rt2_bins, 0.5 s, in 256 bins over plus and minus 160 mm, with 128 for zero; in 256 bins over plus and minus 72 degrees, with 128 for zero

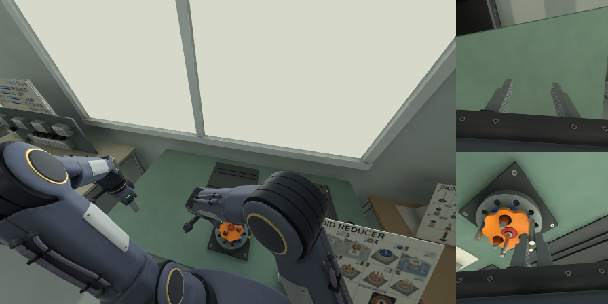R 340 143 123, 26 -14 -96, 50 87 0, 11. L 278 500 181, 0 0 -100, 26 97 0, 60. Base. Camera 54 24 762, 73 19 -65, 25 -97 0

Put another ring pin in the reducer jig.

0 129 128 103 128 128 128 255 128 128 128 128 128 128 117 128 128 128
